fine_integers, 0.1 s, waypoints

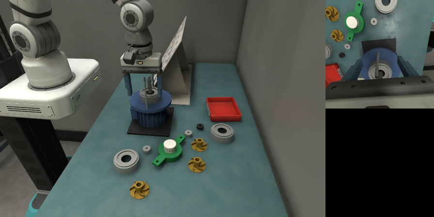R 430 -77 160, 1 -1 -100, -100 -1 -1, 85. Base. Camera 581 -628 491, -14 81 -57, 99 15 -3
43031,-7676,15957,22350,-22049,196,8476,0,0,0

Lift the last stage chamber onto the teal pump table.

43269,-2379,14359,22366,-22087,82,8476,6,2,-1
